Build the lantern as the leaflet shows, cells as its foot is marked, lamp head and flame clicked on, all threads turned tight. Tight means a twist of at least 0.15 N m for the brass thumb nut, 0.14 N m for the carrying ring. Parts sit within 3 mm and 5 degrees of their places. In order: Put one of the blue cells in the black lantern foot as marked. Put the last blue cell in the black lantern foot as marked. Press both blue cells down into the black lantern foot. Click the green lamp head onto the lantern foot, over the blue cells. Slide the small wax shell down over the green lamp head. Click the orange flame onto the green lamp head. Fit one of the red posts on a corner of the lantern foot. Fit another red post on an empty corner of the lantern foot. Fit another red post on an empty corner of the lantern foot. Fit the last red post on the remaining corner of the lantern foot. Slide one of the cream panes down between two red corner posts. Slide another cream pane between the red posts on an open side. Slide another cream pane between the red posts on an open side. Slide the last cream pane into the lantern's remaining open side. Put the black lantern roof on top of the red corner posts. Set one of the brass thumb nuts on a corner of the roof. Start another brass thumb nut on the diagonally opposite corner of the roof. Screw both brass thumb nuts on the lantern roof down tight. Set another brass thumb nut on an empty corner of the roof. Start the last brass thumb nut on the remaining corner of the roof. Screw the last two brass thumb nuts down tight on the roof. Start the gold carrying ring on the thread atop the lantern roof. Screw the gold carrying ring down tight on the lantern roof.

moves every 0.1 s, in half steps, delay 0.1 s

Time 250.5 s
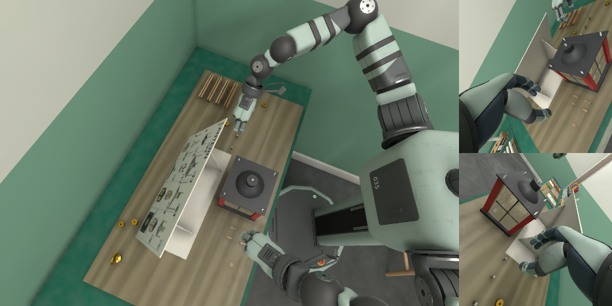C568 R523675352500600499453499412039t513513605i520565605m505565605r492534555e594603395 L528647249500600499575500434039t513486604i520434605m506434605r492466555e596565194

R459578581502518500500
R461580575502518500500
R472582553500514500500
R483582531500508500500
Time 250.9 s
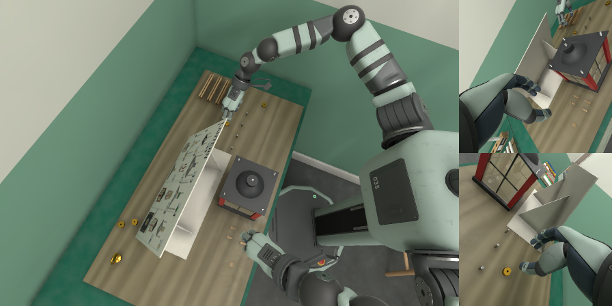C568 R515691369500600499442500418040t513513605i520566605m505565605r492534555e588612393 L528647249500600499575500434039t513486604i520434605m506434605r492466555e596565194

R493570511
R500556502
R502536498
R502518498
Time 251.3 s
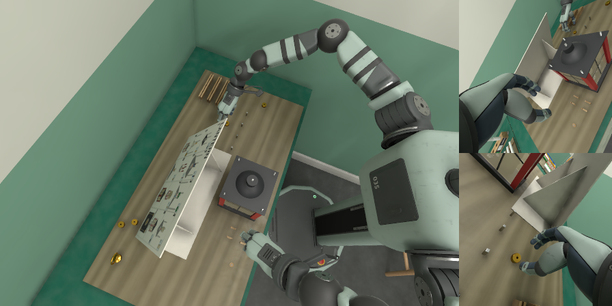C568 R513706372501600499440500420040t513513605i520566605m505565605r492534555e584619392 L528647249500600499575500434039t513486604i520434605m506434605r492466555e596565194

hold
hold
hold
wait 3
R502510498500502500500t500502500i500498500m500498500
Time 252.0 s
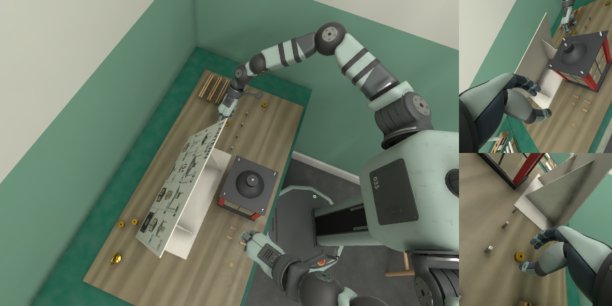C568 R513707372500600499440500420040t513513605i520566605m505565605r492534555e584619392 L528647249500600499575500434039t513486604i520434605m506434605r492466555e596565194

R505522497t500505500i500495500m500495500
R505528497m500495500
R504524499t500505500i500495500m500495500
R504520499t500504500i500495500m500495500
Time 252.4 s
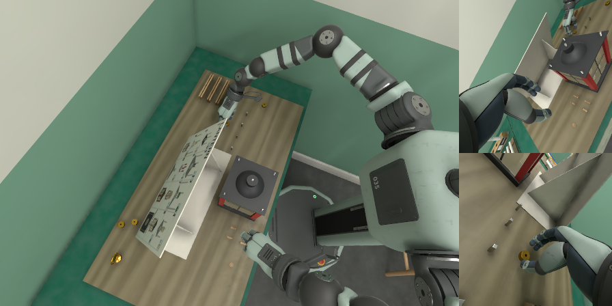C568 R513712372500600499440500420030t513518605i520561605m505560605r492534555e583622391 L528647249500600499575500434039t513486604i520434605m506434605r492466555e596565194

R502514498t500504500i500495500m500495500
R502508498t500504500i500495500m500495500
Rt500505500i500495500m500495500
Rt500505500i500495500m500495500
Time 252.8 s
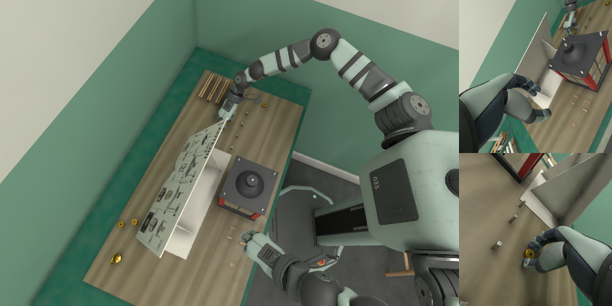C568 R513715372500600499440500420020t513522605i520555605m505554605r492534555e582623391 L528647249500600499575500434039t513486604i520434605m506434605r492466555e596565194

Rt500502500i500495500m500495500
Rt500499500i500495500m500500499
Rt500505499i500499500m500498499
Rt501512497i499498499m500496498r500500499
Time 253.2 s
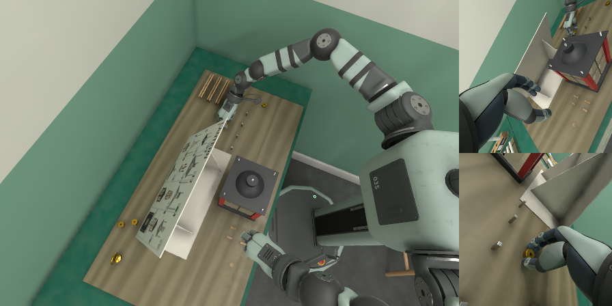C568 R513714372500600499440500420017t513522605i520551606m505553605r492534555e582623391 L528647249500600499575500434039t513486604i520434605m506434605r492466555e596565194

Rt501516495i499496498m500494498r500500497
Rt501512497i499496498m500495498
Ri499494498m499494498
R502496498r500500498e501506504
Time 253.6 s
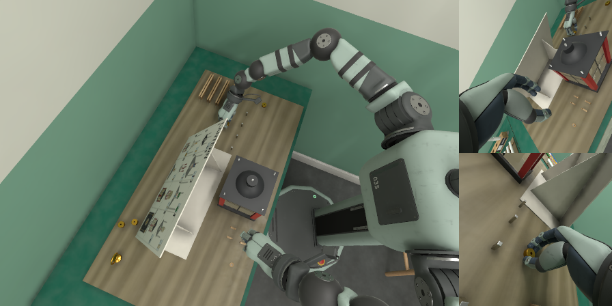C568 R513715372500600499440500420015t513525605i520552605m506553605r492534552e582623391 L528647249500600499575500434039t513486604i520434605m506434605r492466555e596565194

R502484498r500500498
R502470500
R500446498r500500498
R503428495
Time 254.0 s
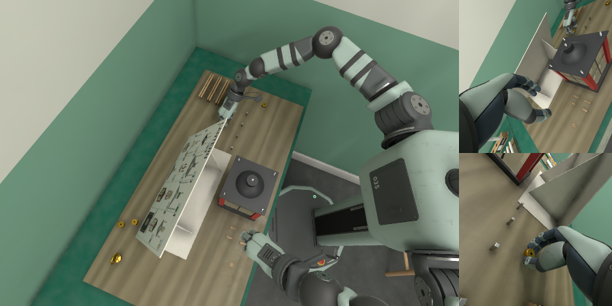C568 R513709372500600499440500420015t513525605i520552605m505552605r492534550e584621392 L528647249500600499575500434039t513486604i520434605m506434605r492466555e596565194

R509408488502502500500
R516400475502504500500r500501498
R535412444500508500500
R554434416500512500500t501514496i499494498m500494498e552476524
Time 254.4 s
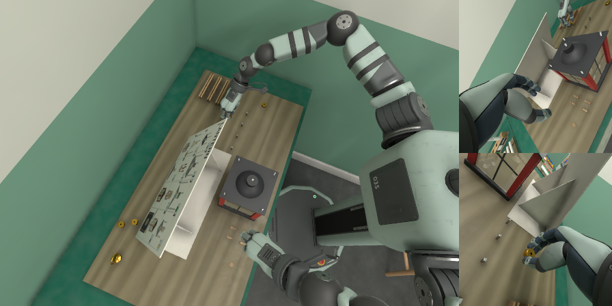C568 R517691366500600500437500422015t513525605i520552605m505552605r492534548e592610396 L528647249500600499575500434039t513486604i520434605m506434605r492466555e596565194

R563448399500516500500t501515495i499493498m500493497r500501499
R566450396500516500500
R566452396500516500500m500492497
R564454396500516500500r500501499
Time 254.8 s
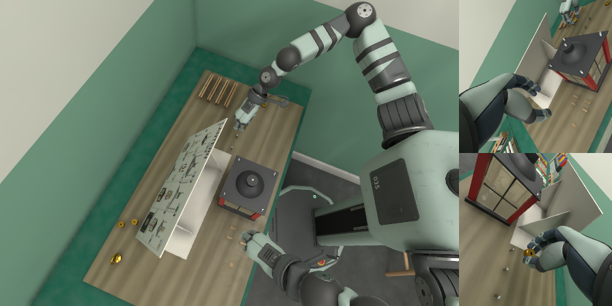C568 R530680345499600500429500430014t513525604i520552605m505552605r492535547e600607399 L528647249500600499575500434039t513486604i520434605m506434605r492466555e596565194

R563454393498516498500
R559452392498516498500
R541450388500516500500
R522448384500516500500e434420418
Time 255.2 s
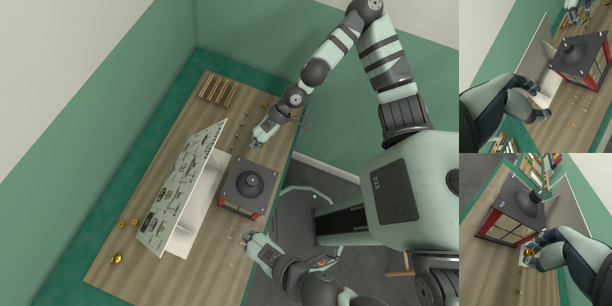C568 R541670323499600500421500439014t513525604i520552605m505552606r492536546e595596392 L528647249500600499575500434039t513486604i520434605m506434605r492466555e596565194

R506448382498518500500e431420396
R496448380498518500500e439420380
R490448381498518500500e451428370
R490450381500518500500e465438365
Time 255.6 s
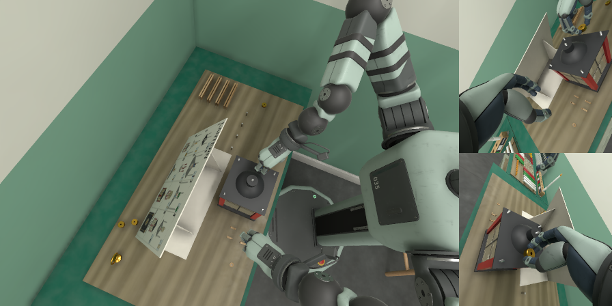C568 R540660299499600500414500449014t513525604i520552605m505552606r492536546e582579368 L528647249500600499575500434039t513486604i520434605m506434605r492466555e596565194

R492452381500520500500e475450365
R493462386498518500500
R494508419498512500500
R497556456500506500500
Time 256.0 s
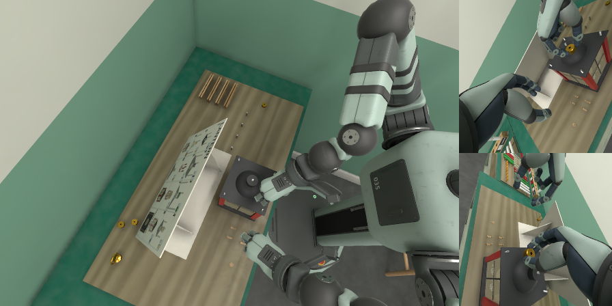C568 R537654277499600500408500460014t513525604i520552605m505552606r492536546e578572343 L528647248499600499575500434039t513486604i520434605m506434605r492466555e596565194

R499572487
R500560500498502502500
R503540505i498492497
R505522503
